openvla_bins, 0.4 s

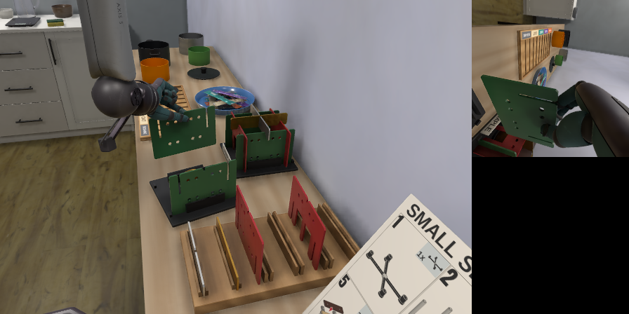R -124 -93 818, 68 26 68, -52 -49 70, 0, tips 15 41 125, 23 54 126, 6 54 125, -10 42 56, -22 42 51. Camera 553, 3 -84 -54

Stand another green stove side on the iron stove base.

128 143 138 128 128 128 0 127 128 128 128 128 128 128 128 128 128 128 128 128 128 128
